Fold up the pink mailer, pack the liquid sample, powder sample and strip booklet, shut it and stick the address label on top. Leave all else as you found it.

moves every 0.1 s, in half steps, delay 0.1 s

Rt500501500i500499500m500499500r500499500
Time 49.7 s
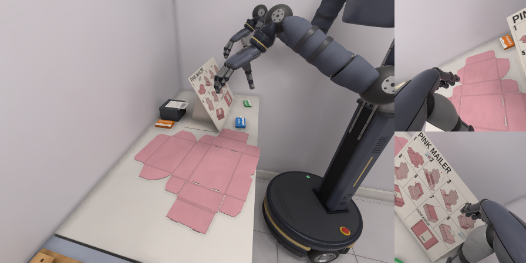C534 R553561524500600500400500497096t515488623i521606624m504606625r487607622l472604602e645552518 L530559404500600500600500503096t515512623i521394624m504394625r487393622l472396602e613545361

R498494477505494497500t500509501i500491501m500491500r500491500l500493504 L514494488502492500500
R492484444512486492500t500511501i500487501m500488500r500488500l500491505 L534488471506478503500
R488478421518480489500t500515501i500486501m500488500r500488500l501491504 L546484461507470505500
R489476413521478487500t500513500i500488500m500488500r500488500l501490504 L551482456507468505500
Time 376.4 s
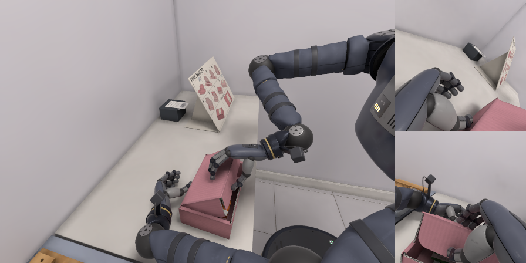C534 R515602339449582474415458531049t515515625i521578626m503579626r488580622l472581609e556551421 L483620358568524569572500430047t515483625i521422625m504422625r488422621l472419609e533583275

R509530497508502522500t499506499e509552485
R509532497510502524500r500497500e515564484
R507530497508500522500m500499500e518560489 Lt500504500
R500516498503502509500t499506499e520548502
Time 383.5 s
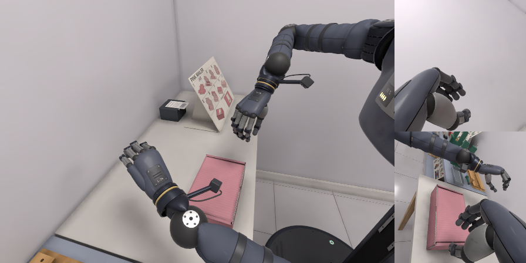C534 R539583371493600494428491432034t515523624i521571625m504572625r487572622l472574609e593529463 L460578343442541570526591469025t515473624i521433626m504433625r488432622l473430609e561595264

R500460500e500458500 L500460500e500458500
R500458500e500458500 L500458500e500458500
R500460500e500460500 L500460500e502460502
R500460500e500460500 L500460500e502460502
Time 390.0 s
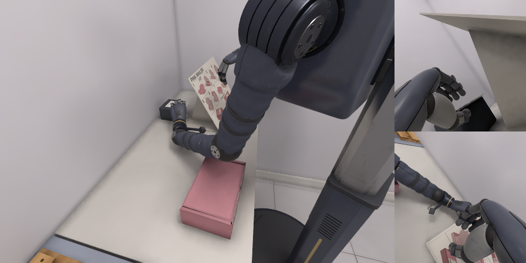C534 R533568444491600499402491484034t515523624i521571625m504572625r487572622l472574609e630514490 L477613473494539592502592461025t515473624i521433626m504433625r488432622l473430609e516585360

L498502532e480486531
L499500530e483486529
L499500518e491492519
hold
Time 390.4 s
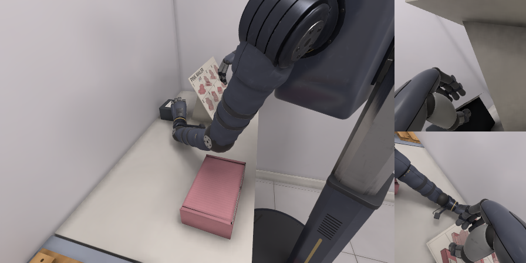C534 R533568444491600499402491484034t515523624i521571625m504572625r487572622l472574609e630514490 L477614479494539592502592461025t515473624i521433626m504433625r488432622l473430609e513582366

hold
hold
L500500502t500496500i500505500m500504500r500504500l500504500
L497500504t500495500i500506500r500505500l500505500
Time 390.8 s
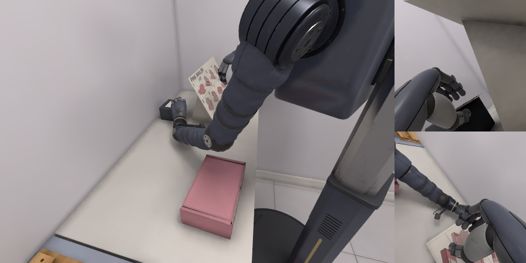C534 R533568444491600499402491484034t515523624i521571625m504572625r487572622l472574609e630514490 L476614479494539592503592461024t515473624i521434626m504434625r488433622l473431609e513582366

Lt500495500i500506500m500505500r500505500l500505500
Lt500496500i500506500m500505500r500505500l500505500
Lt500496500i500506500m500505500r500505500l500504500
Lt500496500i500506500m500505500r500505500l500504500
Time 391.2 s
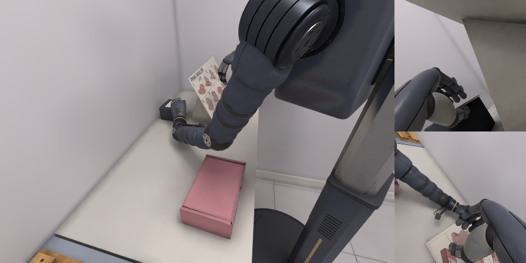C534 R533568444491600499402491484034t515523624i521571625m504572625r487572622l472574609e630514490 L476614479494539592503592461011t515467624i521442626m504440625r488439622l473437609e513582366

Lt500496500i500507500m500505500r500505500l500504500
Lt500496500i500506499m500505500r500505500l500504500
Lt500495500m500505500r500505500l500504500
Lt500495500m500505500r500505500l500504500
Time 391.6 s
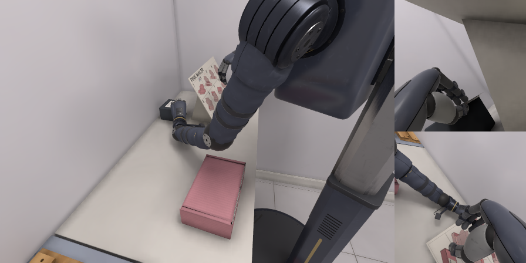C534 R533568444491600499402491484034t515523624i521571625m504572625r487572622l472574609e630514490 L476614479494539592503592461000t515462625i521448626m504446625r488446622l473442609e513582366

Lt500495500i500501500m500501500l500504500
L500498500t500496498i500502499m500501499r500506500l500508500
L500488500t501492497i499505498m500502498
L500478500t501488495i499508497m501504498r500503499
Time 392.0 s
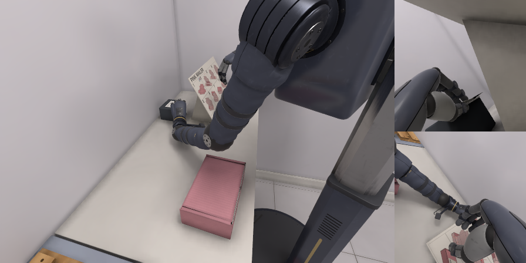C534 R533568444491600499402491484034t515523624i521571625m504572625r487572622l472574609e630514490 L476613479494539592503592461000t515461625i521448625m504447625r487451622l472450609e513582366

L499466496r500502499
L499454494
L498442489i499508497m500502499r501502499
L496432487r501502499e487510457
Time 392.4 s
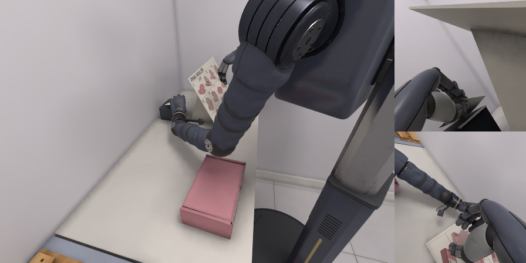C534 R533568444491600499402491484034t515523624i521571625m504572625r487572622l472574609e630514490 L476603478494539592502592461000t515460624i521448626m505449625r487451622l473451609e514585360

L497428485
L497426485
L497426485
L499430486
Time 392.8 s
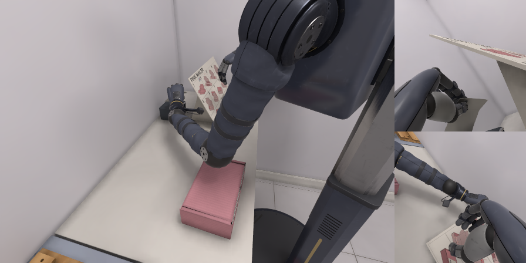C534 R533568444491600498402491484034t515523624i521571625m504572625r487572622l472574609e630514490 L475587475494539592503592461000t515460624i520448626m504449624r488451622l473451609e509585350

L500458490
hold
L500500500
hold
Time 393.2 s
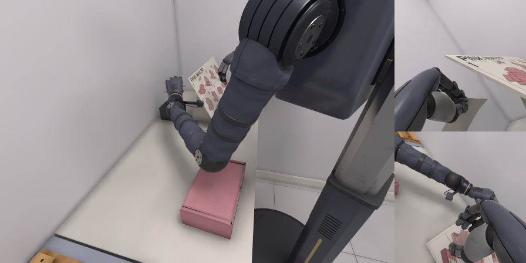C534 R533568444491600499402491484034t515523624i521571625m504572625r487572622l472574609e630514490 L475582474494539592503592461000t515460624i520448626m504449624r488451622l473451609e507585348

hold
hold
L498494455501502504500e488500453
L496490410501504506500
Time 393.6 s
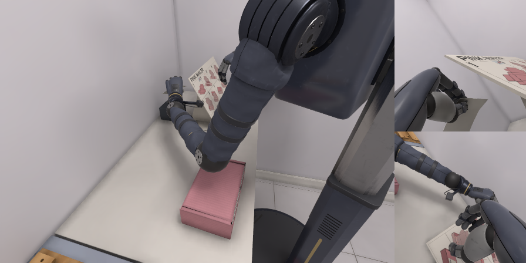C534 R533568444491600498402491484034t515523624i521571625m504572625r487572622l472574609e630514490 L475582471494539592501592461000t515460624i520448626m504449624r488451622l473451609e506585344

L496490387501504508500
L500490388501504508500
L505492391501506508500e506490397
L513496395501506508500e516486401
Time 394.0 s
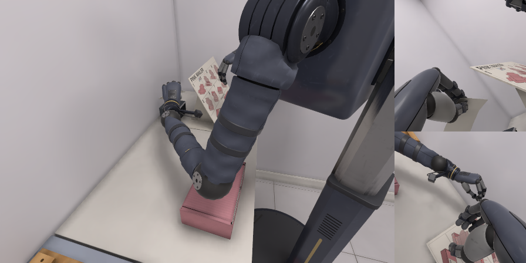C534 R533568444491600499402491484034t515523624i521571625m504572625r487572622l472574609e630514490 L475580446494539592494592461000t515460624i520448626m504449624r488452622l473451609e506584321

L521500396501504508500e533484406
L527502395501504508500e556488417
L529504393503504509500e563484420
L531506394501504508500
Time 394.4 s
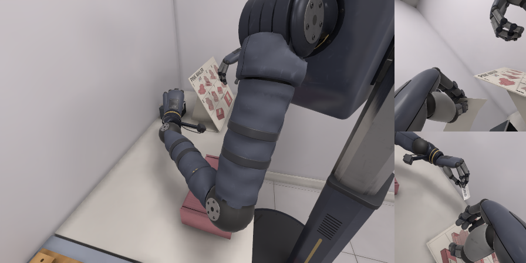C534 R533568444491600498402491484034t515523624i521571625m504572625r487572622l472574609e630514490 L480580423494538592488591461000t515460624i520448626m504449624r488452622l473451609e516581302

L531506396501504508500
L531508396501504508500
L531508396501504508500
L531506396501504508500
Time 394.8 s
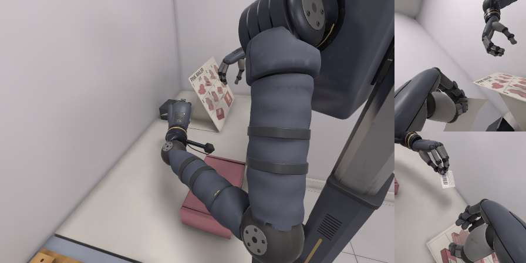C534 R533568444491600498402491484034t515523624i521571625m504572625r487572622l472574609e630514490 L487581401495538592481590462000t515460624i520448626m504449624r488452622l473451609e530573286

L534508398501504508500t501490497e573462456
R497502493500498500500 L538510399501504508500
R486518465500488500500 L544514404501506508500e585468481
R474534432500476502500 L549518407501506508500e593478500
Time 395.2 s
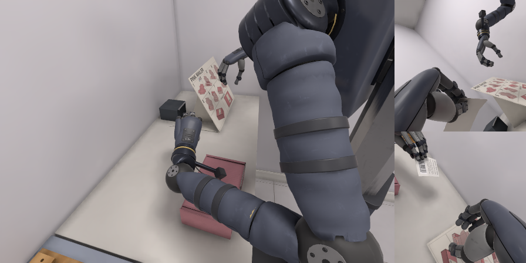C534 R532570441491600498402491480034t515523624i521571625m504572625r487572622l472574609e627515490 L496583379495537593474589463000t515460624i520448626m504449624r488452622l473451609e546565279

R466542417500470502500 L552524412501504508500e583474501
R467542415500468502500 L558524415500504510500e563462489
R467542415497468504500 L560524415500506510500e550456483
R467542415497470504500 L560526417500506510500e541458485
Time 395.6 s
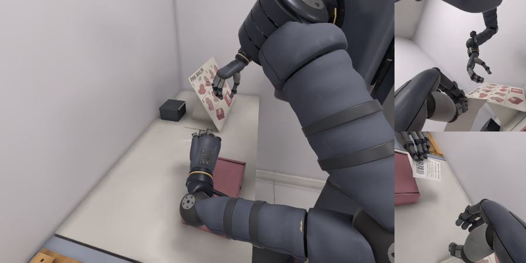C534 R524579422491599495410489458034t515523624i521571625m504572625r487572622l472574609e609522489 L508588361495537593466587464000t515460624i520448626m504449624r488452622l473451609e561557277

R468542415500470502500 L559528419500506510500e537460488
R467540415500470502500 L554530426501504508500e528468491
R466540417497470504500 L537540452499504504500
R466542417497470504500 L518548479500502502500
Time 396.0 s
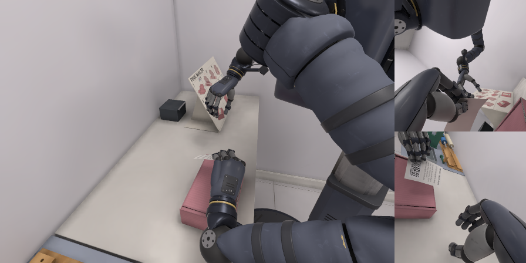C534 R517588404490599492422488439034t515523624i521571625m504572625r487572622l472574609e591529483 L519594346496537593460585465000t515460624i520448626m504449624r488452622l473451609e567551275

R466542417500470502500 L505534495
R469538421500472502500
R483522450498482502500
R495508483
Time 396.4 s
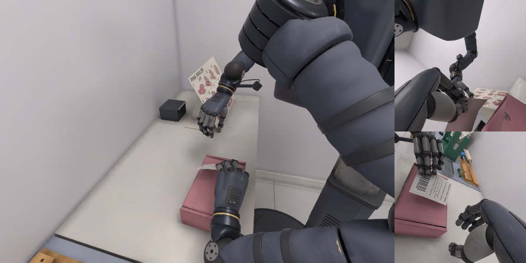C534 R511596388491599490436487425034t515523624i521571625m504572625r487572622l472574609e576532474 L519599345496537593459585465000t515460624i520448626m504449624r488452622l473451609e567553276

L502500500
hold
R500498502
hold
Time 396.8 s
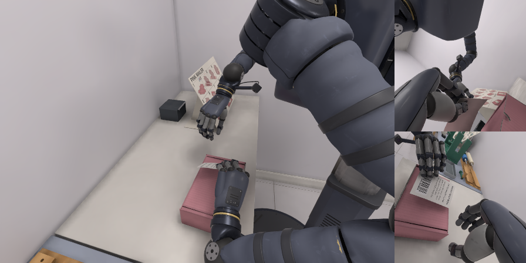C534 R511596388491599489436486425034t515523624i521571625m504572625r487572622l472574609e576532474 L520599345496537593459584465000t515460624i520448626m504449624r488452622l473451609e566553276

R502504486504492499500 L500508502498500502500
R509512463509480496500 L503520507495500503500
R512518445511472494500e438476460 L505526507493500505500
R511518439512470492500e437482454 L503526505
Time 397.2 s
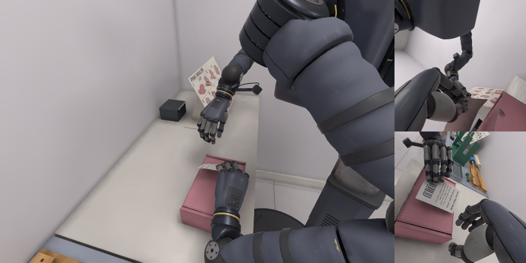C534 R513598381495600494445492417034t515523624i521571625m504572625r487572622l472574609e569529470 L520602346495540592458582462000t515460624i520448626m504449624r488452622l473451609e566554277

R511522439512472492500e452518449 L502524502498500502500
R513530439509476494500e472550450 L502518502498500502500
R512536445505484497500e488566453 L502510502
R507538459502492500500e503568462
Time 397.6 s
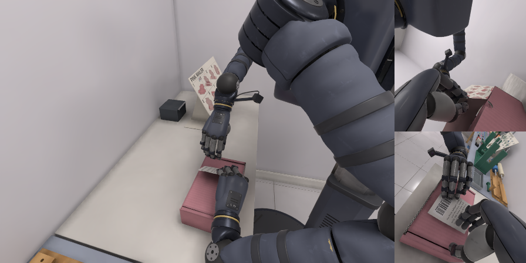C534 R516604369500600500461500408034t515523624i521571625m504572625r487572622l472574609e561538459 L520606347495541591457581461000t515460624i520448626m504449624r488452622l473451609e566556278

R503536474e511558473
R502530488e513542484
R500524498e514532490 L500502500
R500522502e516530493 L501502504
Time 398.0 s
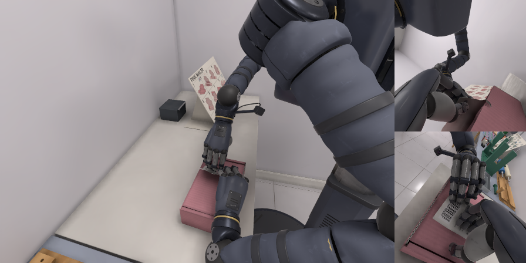C534 R516611365500600500462500408034t515523624i521571625m504572625r487572622l472574609e564548455 L520607347495541591457581461000t515460624i520448626m504449624r488452622l473451609e566556278

R500524502e514528492
R502526500e514528490
R504530503i500502501e512524490
Rm499502501 Lt501490496i500508497m499500500
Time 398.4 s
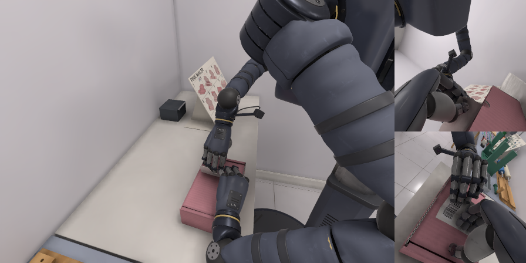C534 R516612365499600499462499408033t514521624i521570625m504570625r487572622l472574609e566552453 L521607347495541591457581461000t515461625i520448626m504450624r488452621l473451609e566556278

Ri500503501m499503501
Lt500489496m500501500
Ri500503501m500503501
Lt500494499i500503499r499500500
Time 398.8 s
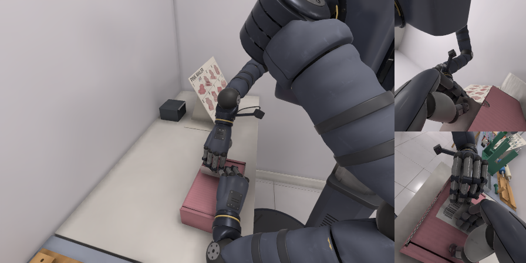C534 R516612365499600500462499408034t514521624i521570625m504570625r487572622l472574609e566552453 L521607348495541591457581461000t516461624i521449625m504450624r488452621l473451609e566556279

Ri500503501m500504501 Lt500499500i499500500m500499500r500499500
Ri500504501 Lt500501500i500498500m499498500r500498500l500498500
Rt502502500 Lt500502500i500497500m499496500r501497500l500497500
Rm500504502 Lt500503499i500495500m500495500r500496500l499496500
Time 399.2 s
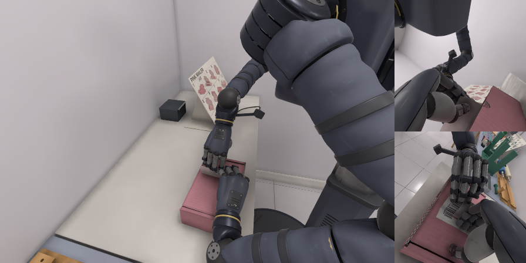C534 R516612365499600499462499408034t514522624i521570625m504571625r487572622l472574609e566552453 L521607348495541591456581461001t516463625i521447625m503448624r488451621l473450609e566556278

Rt502502501i501504501 Lt499508499i500490500m500491500r500487501l499488500
Rm500504502 Lt499514499i500487500m500488501r500484501l499484500
Lt499515499m500489501r500488500l500488500
Ri500504501 Lt499512500r500493499l500491500
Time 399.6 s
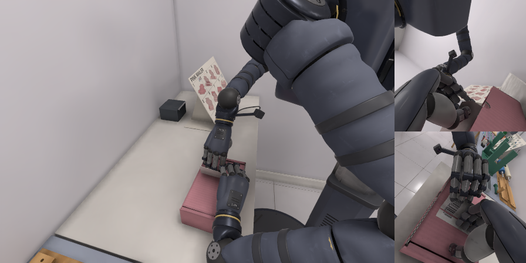C534 R516612365499600500462499408034t514522625i521571626m504571625r487572622l472574609e566552453 L521607347495541591456581461024t517474624i521435625m503436625r488435622l472435609e566556278

Rm500504501 Lt498508500l501495500
L496500501r500498500
Rt503501500 Lt497501500
L498500500t500494501
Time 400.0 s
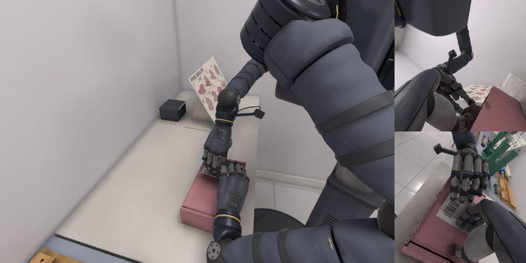C534 R516612365499600500462499408034t514522625i521571626m504572625r487572622l472574609e566552453 L521606348495541591456581461034t515481624i521433625m504433625r488432621l473430609e566556278

Rm500504502 L498498498t500493501
Ri500504500 L499498496t501494501
L501500494
L504502491
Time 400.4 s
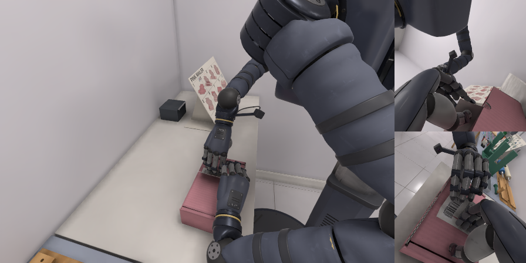C534 R516612365499600499462499408035t515522624i521572625m504572625r487572622l472574609e566552453 L521606347495541591456581461027t515474625i521433625m504433625r488432622l473430609e566556278

Rt503502500 L504502489
L504502487
L505500485
Ri500502501 L505500483
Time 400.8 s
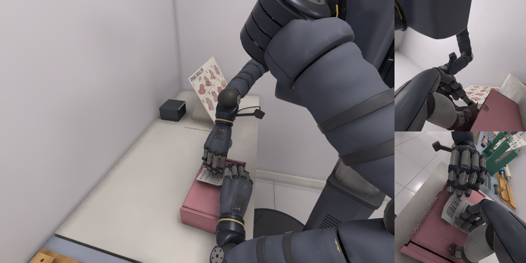C534 R516612365498600500462499408035t515522624i521573625m504572625r487572622l472574609e566552453 L523606344495541591456581461026t515474625i521433625m504433625r488432622l473430609e567554278

L507502481
L510500477
L511500473
Ri500501500 L512498470e502482488
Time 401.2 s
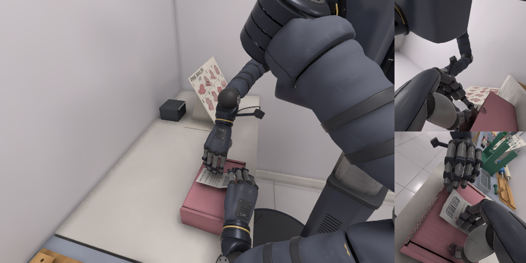C534 R516612365498600499462499408035t515522624i521572626m504572625r487572622l472574609e566552454 L526606339495541591456581461026t515474625i521433625m504433625r488432622l473430609e569552277

L514494468
L511494473
L504498487
hold
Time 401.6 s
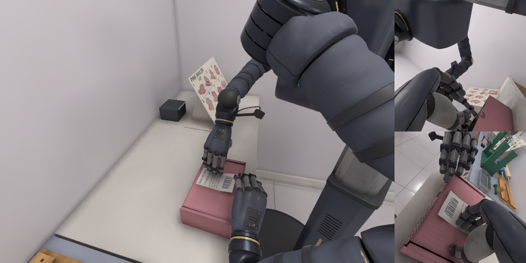C534 R516612365498600499462499408036t515522624i521572625m504571625r487572622l472574609e566552453 L528605334495541591456581461026t515474625i521433625m504433625r488432622l473430609e569549275

hold
Rt504503500i500500501m499504502
Rt504503501 L496500499
L494500499
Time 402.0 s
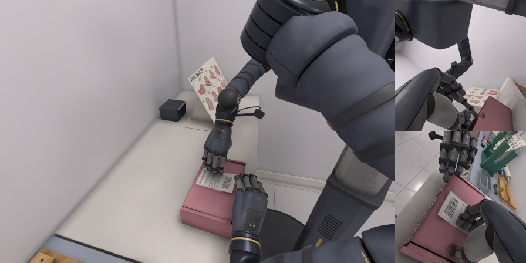C534 R516612365498600499462499408035t515521624i521572626m504571625r487572622l472574609e566552454 L528605334495541591456581461026t515474625i521433625m504433625r488432622l473430609e569549275

Rt504504501
hold
Ri500500499 L496502501
Rt504503500m500504502
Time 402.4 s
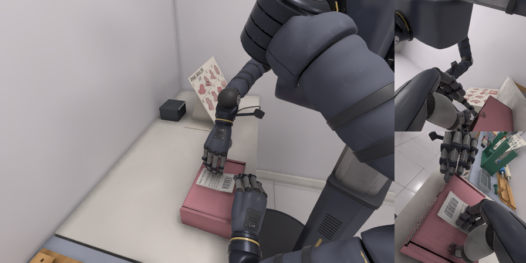C534 R516612365499600500462499408035t515522625i521572626m504572626r487572622l472574609e566552453 L528605334495541591456581461026t515474625i521433625m504433625r488432622l473430609e569549275

hold
Rt504503499i500499500
hold
R501518504m500504502e511516496 L497490483
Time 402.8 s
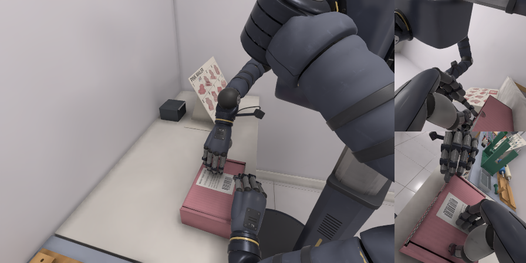C534 R516612365498600500462499408035t515521624i521571625m504571625r487572622l472574609e566552453 L528605334495541591456581461026t515474625i521433625m504433625r488432622l473430609e569549275

R502500502e515522495 L497472459
R490486490e509528481 L494458442501498492500e507466483
R470478474t498499500e495532459 L487452437501492484500e520480500
R452482461t497498500m500498499e485534434 L483452438500488476500e528494513
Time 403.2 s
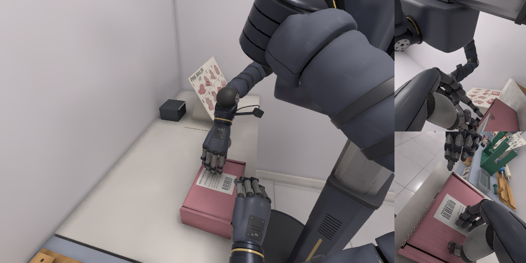C534 R513610362500600500462500408034t518525624i521571625m504575627r487572622l472574609e567557449 L526597323495541591462584460026t515474625i521433625m504433625r488432622l473430609e571544273

R439492453m500497498e480534419 L478452439499486471500e525498517
R450506463t498498500m500497498e484526430 L476454441499486471500e520500514
R475520481m500498499 L476454443501486472500e514500511
R492528497 L478454443501486470500e511500508
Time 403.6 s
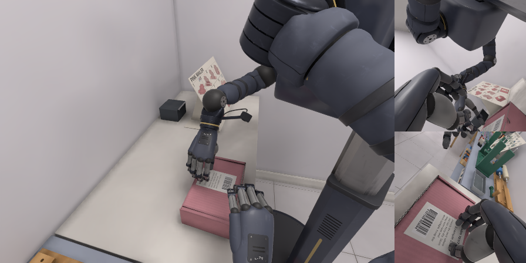C534 R503610355500600500462500408034t515522624i521571625m504572625r487572622l472574609e564563436 L521587310495543590485589457026t515474625i521433625m504433625r488432622l473430609e576543276

R500528502e498500500 L479452445499486469500e509500506
R502522502e497496504 L483464460500490478500e506500503
Ri500501500 L491486480
R502510502i501500500e508510499 L495500495
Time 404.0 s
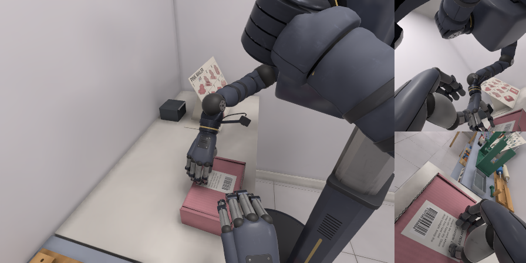C534 R503612354499600500462500408035t515521624i521571625m504571625r487572622l472574609e563562436 L518579301495544590502590456026t515474625i521433625m504433625r488432622l473430609e577543276

R504492503t501505500i500498500m500499500e508510499
R521484496t501509499i500496500e518518499
R546484484t500499500i500501500m500501500e531530495
R550498483e534534492
